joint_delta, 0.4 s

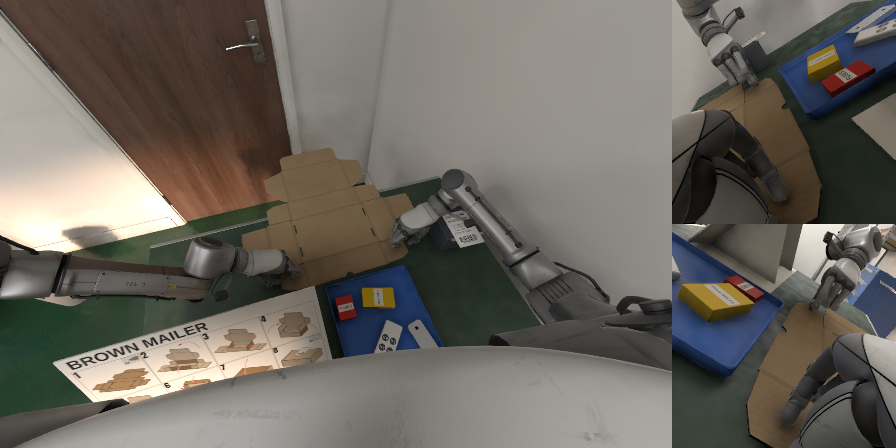R joints 13 36 -17 92 87 -90 -77, 470 -272 5, -13 17 -98, -14 97 19, 11, tips 17 31 121, 18 69 124, 7 47 80, -11 43 72. L joints 50 53 -107 104 -6 2 58, 412 92 5, -7 -20 -98, -17 97 -19, 10, tips 17 -32 122, 18 -69 124, 7 -47 80, -11 -44 72. Torso joints 823. Base. Head -9 57. Camera 122 -11 728, 53 -8 -84, -15 -99 0

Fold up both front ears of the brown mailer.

R497493498511500505516489t500501501i500500500m500500500r500501500 L508492501497506501505501t500501501i500500500m500500499r500499500 B500500500 E499500
